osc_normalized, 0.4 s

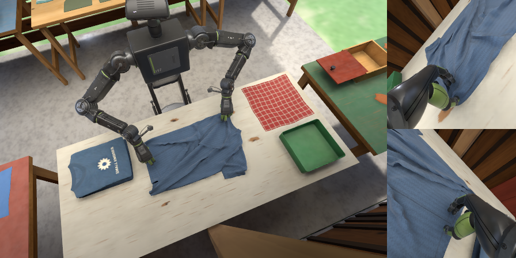R 456 -267 27, 0 0 -100, 98 18 0, 35, tips 15 22 124, 24 72 125, 6 72 125, -10 40 66, -21 39 60. L 357 256 26, 0 0 -100, -94 35 0, 35, tips 15 -22 124, 24 -72 125, 6 -72 125, -10 -40 66, -21 -39 60. Base. Camera 886 -105 1138, -42 12 -90, 36 93 -4

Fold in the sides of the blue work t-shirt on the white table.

[0.000, -0.004, -0.061, 0.000, 0.000, 0.000, 0.26, 0.000, 0.000, 0.000, 0.000, 0.000, 0.000, 0.000, 0.000, 0.000, 0.000, 0.000, 0.000, 0.000, 0.000, 0.000, 0.010, -0.006, -0.062, 0.000, 0.000, 0.000, 0.27, 0.000, 0.000, 0.000, 0.000, 0.000, 0.000, 0.000, 0.000, 0.000, 0.000, 0.000, 0.000, 0.000, 0.000, 0.000, 0.000, 0.000, 0.000]
